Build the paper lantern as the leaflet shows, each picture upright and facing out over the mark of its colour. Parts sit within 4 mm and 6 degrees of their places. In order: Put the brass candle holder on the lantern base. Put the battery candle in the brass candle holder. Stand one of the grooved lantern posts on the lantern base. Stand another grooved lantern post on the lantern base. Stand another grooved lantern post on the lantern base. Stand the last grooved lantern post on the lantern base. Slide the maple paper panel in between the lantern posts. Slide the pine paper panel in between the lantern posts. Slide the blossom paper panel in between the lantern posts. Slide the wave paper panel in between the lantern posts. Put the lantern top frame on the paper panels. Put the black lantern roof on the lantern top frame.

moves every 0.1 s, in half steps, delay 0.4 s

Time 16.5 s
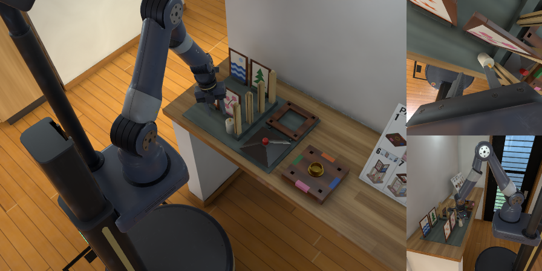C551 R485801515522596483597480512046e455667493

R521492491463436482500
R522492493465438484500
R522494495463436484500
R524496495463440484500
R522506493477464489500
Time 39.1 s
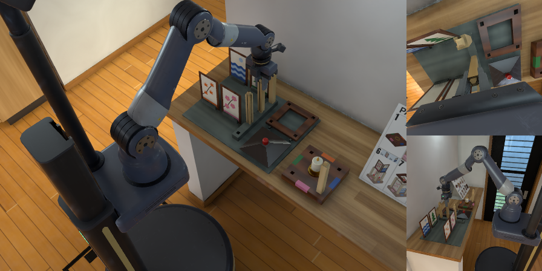C551 R527781529500600501572501430019e475671482

R576486407
R580490403498500500500
R580492403
R578494405
R578494403
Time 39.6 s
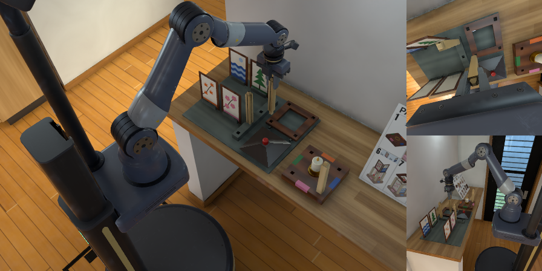C551 R540772513500600501572501430019e480670471

R578496405
R578496405
R580496403
R578498405
R576504405498500500500
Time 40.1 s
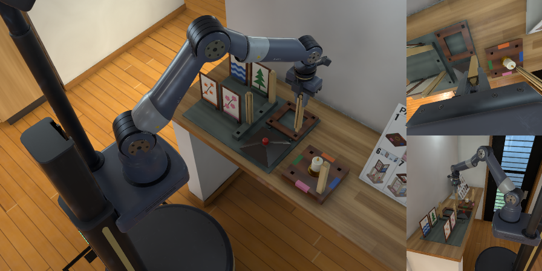C551 R562770487499600501572501430019e491676460

R571510413
R554522435
R532532460
R515532479
R505524492
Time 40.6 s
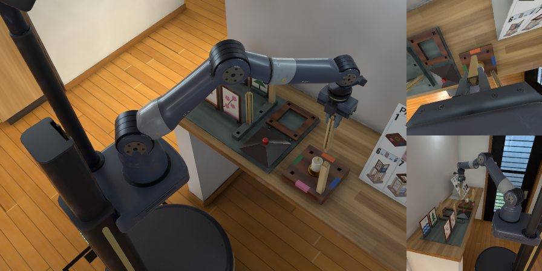C551 R583770462499600500572501430019e505691449

R500514498
R500508498
R500502498
hold
hold
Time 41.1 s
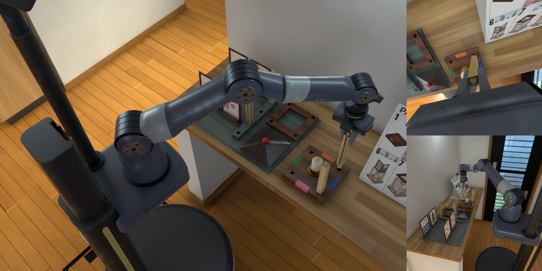C551 R589778455499600500572500430019e509698447

hold
R502502500500498500500
R504506500
R502508500
R500508498
R500510498
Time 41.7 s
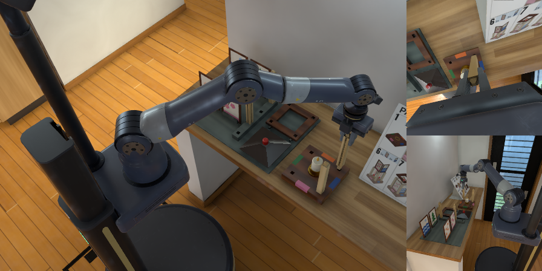C551 R589778455499600500572500430019e509698447

R500512496
R500512496
R500510498
R500510498
R500510498
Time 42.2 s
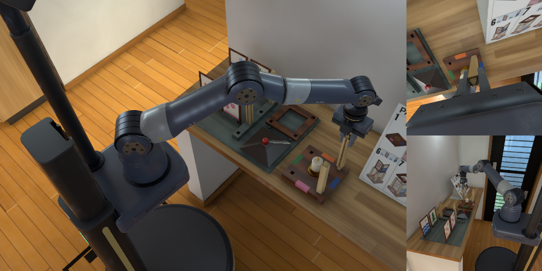C551 R590781455499600499572500431019e509700447

R500510498
R500510498
R500510498
R500510498502500500517
hold
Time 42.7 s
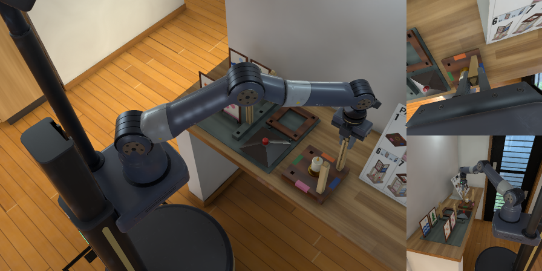C551 R590784455499600499572500431019e510701447

hold
hold
hold
hold
hold
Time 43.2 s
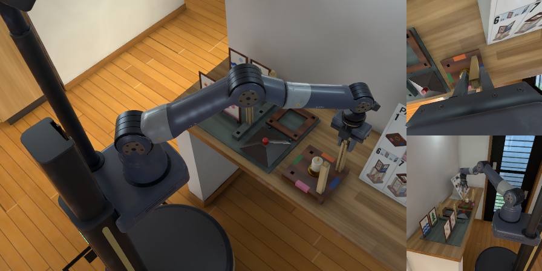C551 R590786455499600500572500431036e510702447

R500480496
R500460496
R502440498
R498432502500500500506
R487438521
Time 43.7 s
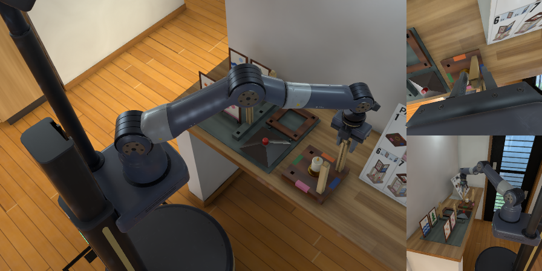C551 R590786455499600500572501431036e510701447

R473454544
R456470571
R445478588
R440484598
R438488600
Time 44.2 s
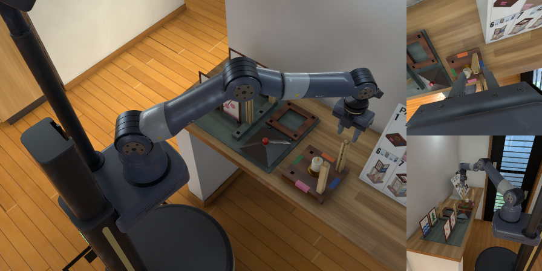C551 R588771459500600500572500431042e505692449

R438492598
R438492600
R438492600
R438492602
R438494602
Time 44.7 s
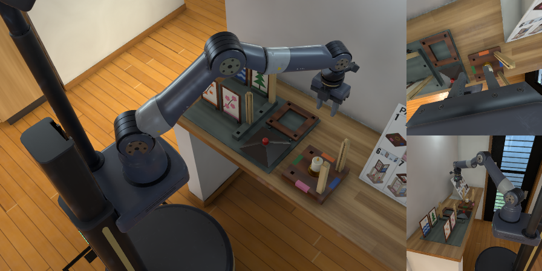C551 R573766484500600500572500431042e495680462

R438494600502500500500
R438494600
R440498598
R440504596
R447510583
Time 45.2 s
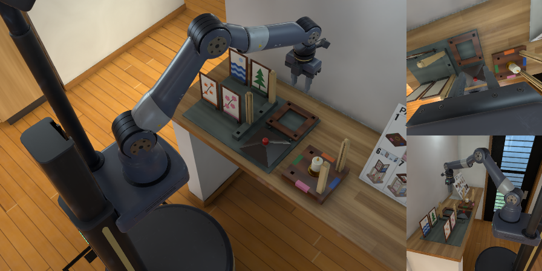C551 R556765513500600500572500431042e485676474

R462520560
R478532535
R491532513
R496524500
R500514496502500500500
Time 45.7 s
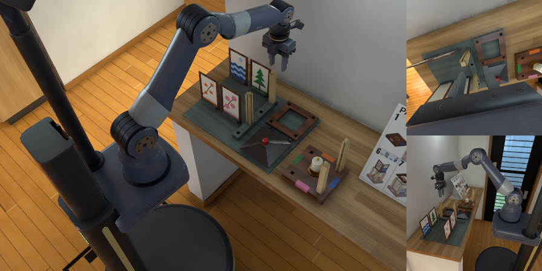C551 R540766538500600500572500431042e480678486

hold
R500502496
R500500498
hold
hold
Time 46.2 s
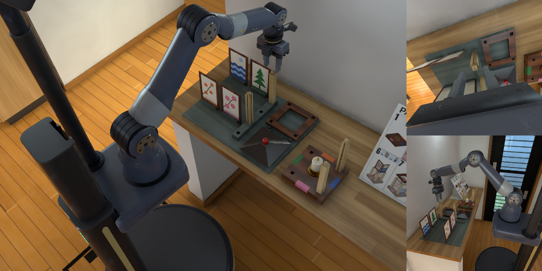C551 R538773541500600501572500431042e480680488

R502512496
R504528498
R504542498
R502546498
R500544498
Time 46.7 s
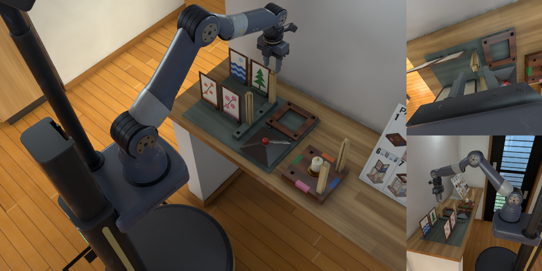C551 R538773542500600501572501431042e481681488

R500532498
R500516498
R500504496
hold
R500498496500500500460
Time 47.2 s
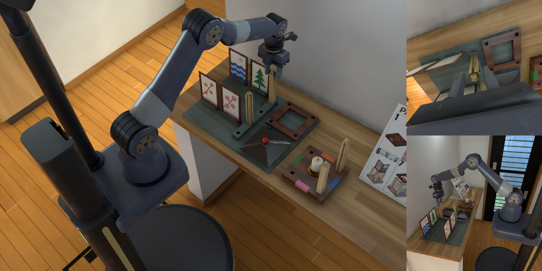C551 R539785542500600501572501431042e484686491

R500498498500500500460
R500498498500500500462
hold
hold
hold
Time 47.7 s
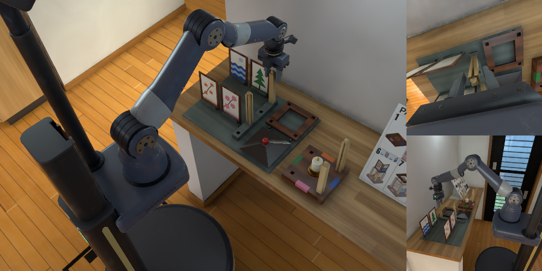C551 R539786542500600501572500431033e484686491

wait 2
R500478496
R500458494
R499444486500506500500
R502444472500514500500
R506454437500528500500
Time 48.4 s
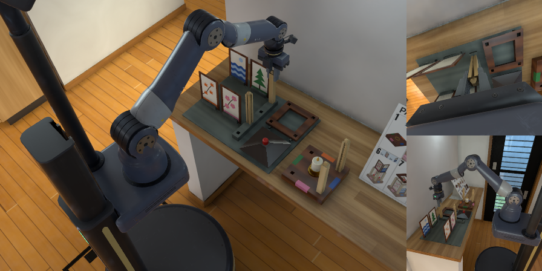C551 R539786542500600500572500431020e483686490

R510468405500542500500
R513480383500554500500
R512486373498562500500
R512490371498568502500
R512492371500572502500
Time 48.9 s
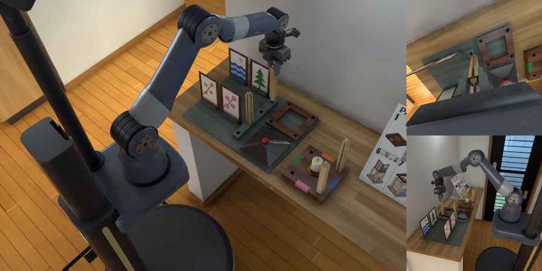C551 R540773532500600501561500420020e480675481

R512492373500570500500
R512494369498572500500
R512496371498570500500
R514496373498566500500
R512500375498560502500
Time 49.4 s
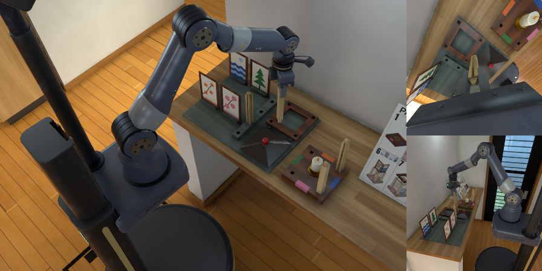C551 R543770499500600501503501400020e479666464

R511508383498552502500
R508520409500540500500
R506532441500528500500
R502532472498514500500
R499526488
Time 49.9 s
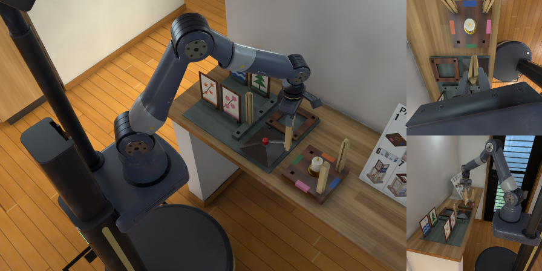C551 R547770465499600500445499417020e480663449

R500516496
R500508498
hold
hold
hold
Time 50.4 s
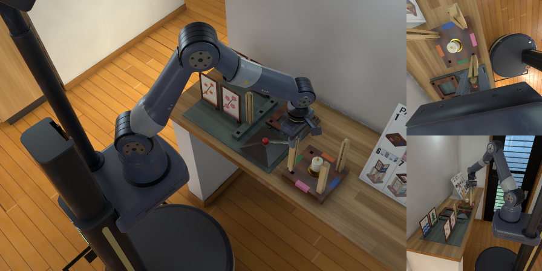C551 R548777454499600499431499428020e483666446

R504500498
R506504498500502496500
R506506498
R504508498
R502510498
R500510498
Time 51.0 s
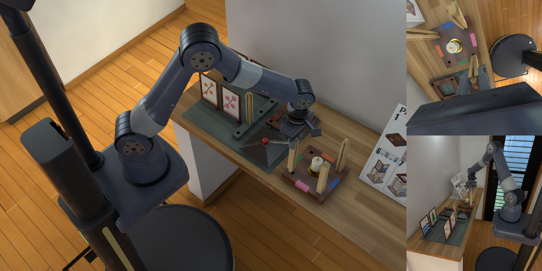C551 R548778454499600499431499428020e484666446

R500510498
R500512498
R500512498
R500510498
R502510498
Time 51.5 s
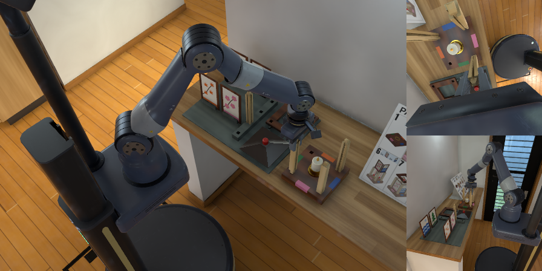C551 R549781454500600498430499428020e485667447

R502510498
R500510498
R500510498502500498516
R500508498
hold
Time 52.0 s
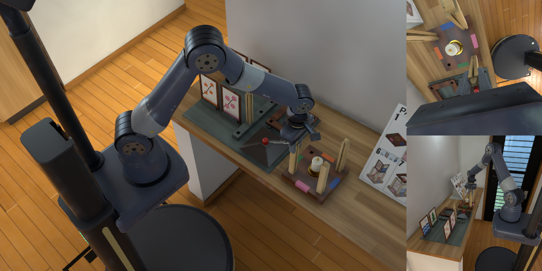C551 R549784454500600498430499428020e487669447

hold
hold
hold
R500478498
R500454498
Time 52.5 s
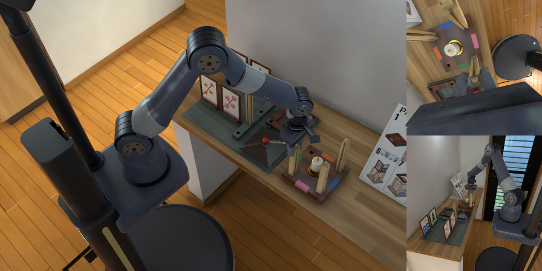C551 R549786454501600499430500428036e487669447

R498432500
R494424506500500502506
R482436533
R464456564
R448472591
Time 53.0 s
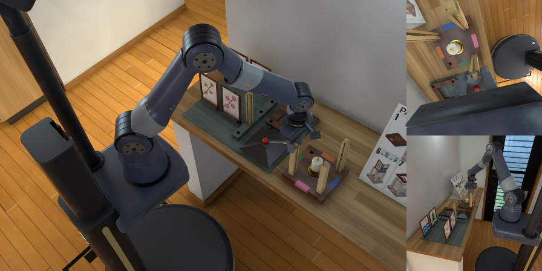C551 R548777454501600499430500428036e483665446

R440480604502498500500
R439486610
R437490612
R437492610502500502500
R435492612
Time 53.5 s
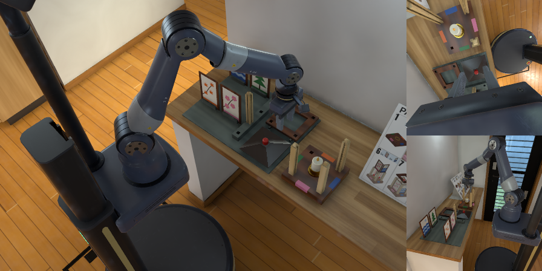C551 R538766474501600499431500428042e472658454

R439498608502500502500
R442506602
R459522575
R475532544
R489534519
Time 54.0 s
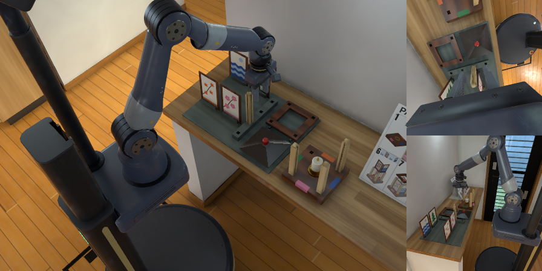C551 R521764505500600500431500428042e463657465

R496528504
R500518496
R502508496
hold
hold
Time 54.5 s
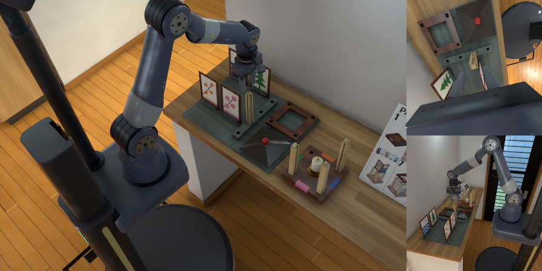C551 R514772517500600500431500428042e464660472

hold
R502512496502500500500
R502528496
R502542496
R502550496
R502544498
R502534498
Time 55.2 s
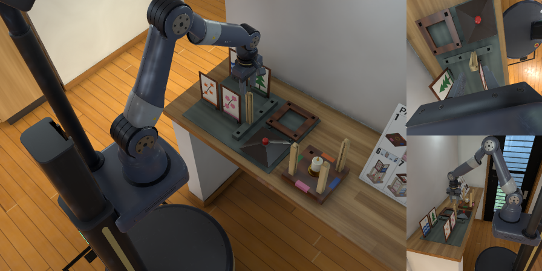C551 R514775517500600501431501428042e466661474

R500518498
hold
hold
R500498496502500500460
R500498496502500500460
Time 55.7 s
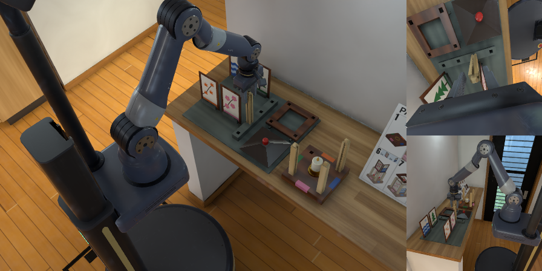C551 R515786517500600501431500428042e471666477

R500498498500500500461
R500498498
hold
hold
hold
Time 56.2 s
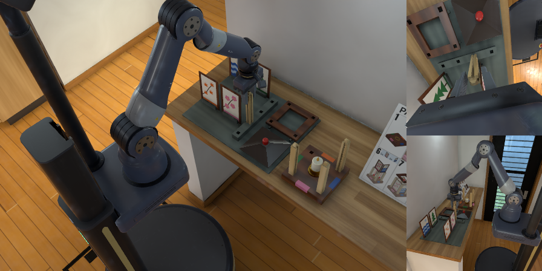C551 R515786517500600502431501428025e471666477

hold
R500480498
R502460496
R505446492
R515442485
R542452467
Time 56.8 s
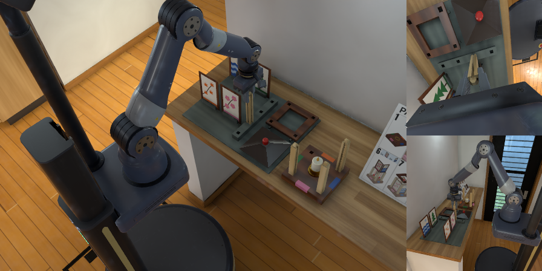C551 R515785517500600501431501428019e470665477

R567466446
R584480433
R594486426
R595492424498500500500
R595494424
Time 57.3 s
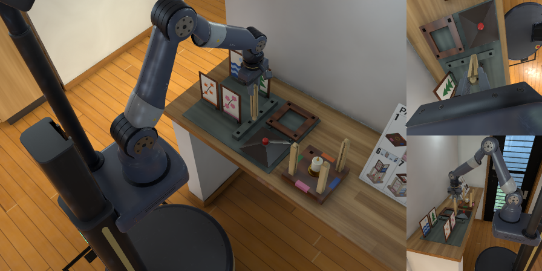C551 R523772510500600501431501428019e469661470

R595494424
R593496424498502498500
R592502426
R584508433
R561522450
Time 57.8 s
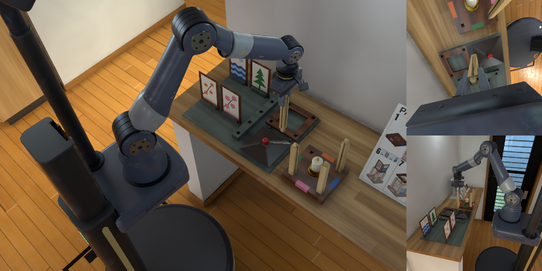C551 R549770490499600501431500428019e482668462

R536532470
R515532487
R504526494
R500516498
R500506498
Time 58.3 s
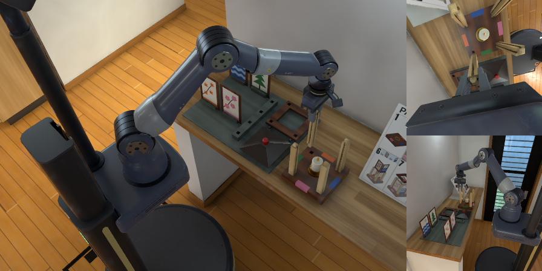C551 R568774476500600500430500428019e495678456

hold
hold
R498502498
R496504498
R496506498
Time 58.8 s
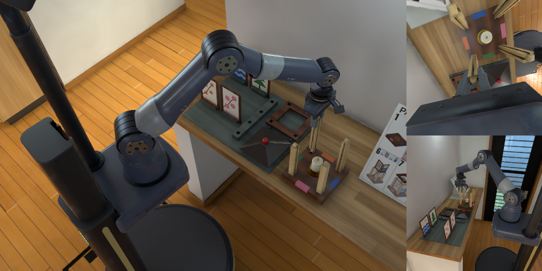C551 R569778475500600500430500428019e496680457

R498508498
R500510498
R500510498
R500510498
R500510496
R500510496
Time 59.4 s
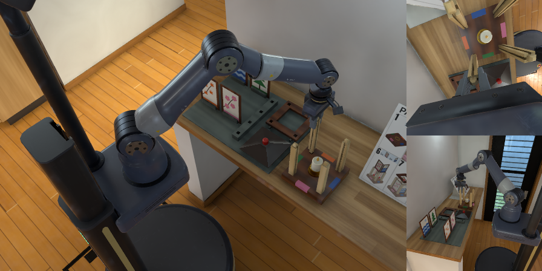C551 R568780475500600500430500428019e496681457

R500510498
R500510498
R500510498
R500510498
R500510498500500500517
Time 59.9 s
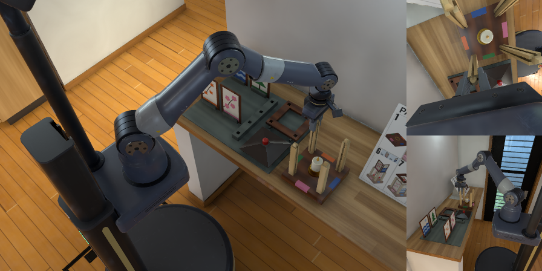C551 R568783475500600500430500428019e497682457

R500508498
hold
hold
hold
hold
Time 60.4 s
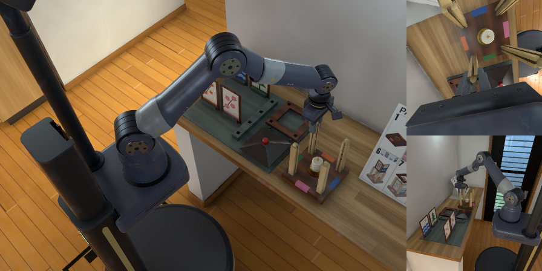C551 R568786475500600499430499428029e498683457

hold
R500480496
R500458496
R500438498
R496432502500500500490
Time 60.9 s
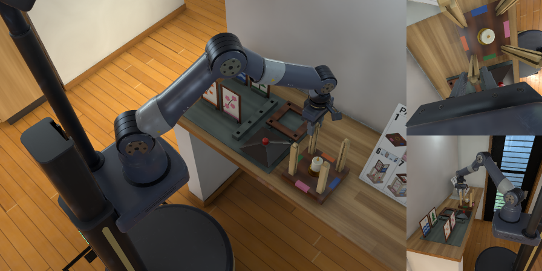C551 R568787476500600499430500428036e498683457

R479442515
R456460535500500502500
R431476556
R414486567
R404492574
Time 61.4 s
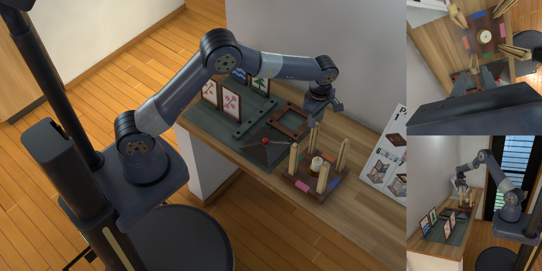C551 R567773476500600499430500428031e493676457

R405496576500500502500
R405500578
R407500576
R407500576500498502500
R405500576
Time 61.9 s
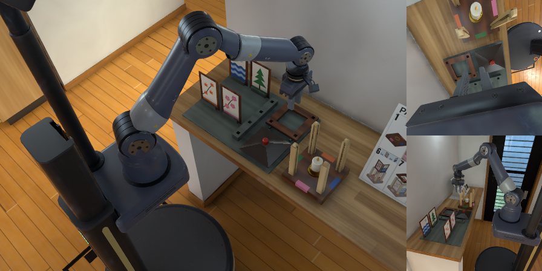C551 R546769494500600499430499428026e479666465

R405500576500500502500
R403500576
R403502576500500504500
R407502576
R407504576
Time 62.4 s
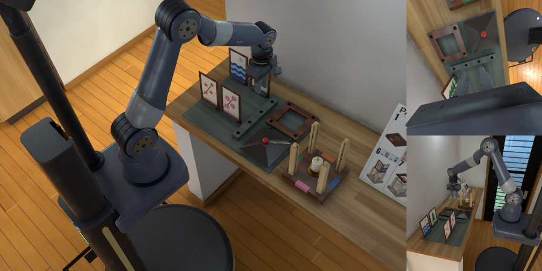C551 R520769515499600498431498428026e466661473

R407506576
R408510574500500502500
R418516565
R437526548
R462534526
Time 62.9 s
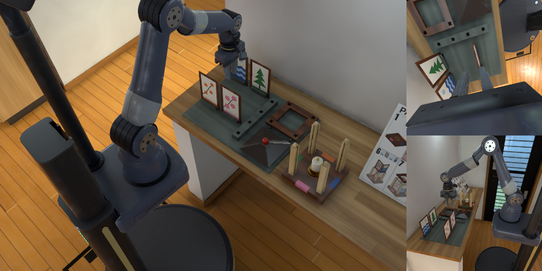C551 R494770537497600498431497428026e455661483

R483534511
R496524500
R500514498
R500506496
hold
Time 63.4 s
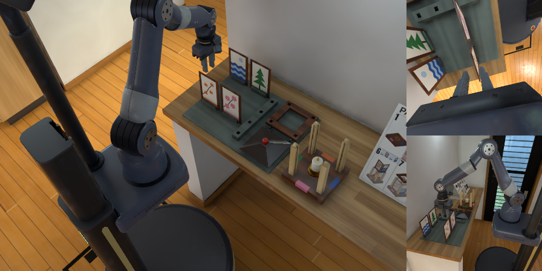C551 R477777551497600497431496428026e451665492

hold
R500498498
hold
R500500498
R500508496
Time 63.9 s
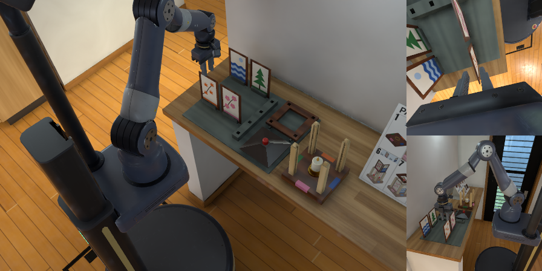C551 R477780551497600498431496428026e451666493

R498520496
R498530494
R498534496498500500500
R498530496
R498524496
R500512496
hold
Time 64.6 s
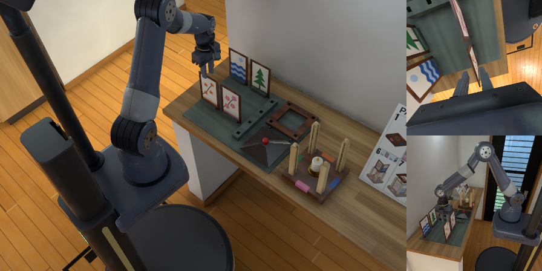C551 R476785551496600497431496428026e453669496

hold
R500498496502500500474
hold
hold
R500498498
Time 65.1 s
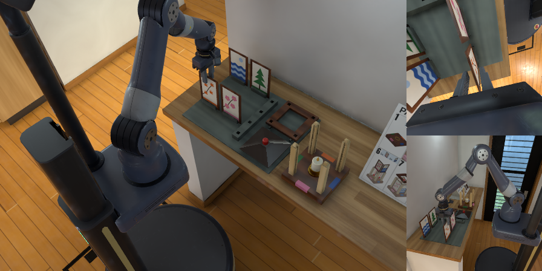C551 R476790551496600497431495428026e453670497

hold
hold
hold
hold
R502478498
